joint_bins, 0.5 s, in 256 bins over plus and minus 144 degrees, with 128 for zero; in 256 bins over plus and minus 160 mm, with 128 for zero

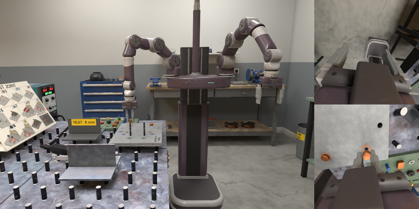R joints 61 47 26 106 -30 0 -31, 216 -469 113, 0 -1 -100, -1 -100 1, 23. L joints 12 38 16 82 0 44 -12, 510 283 279, 0 0 -100, 0 -100 0, 94. Torso joints 812. Base. Camera 1580 -249 481, -98 -3 -19, -3 100 -2

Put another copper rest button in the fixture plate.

128 129 131 125 128 128 128 32 128 128 128 128 128 128 128 255 128 128 128 128
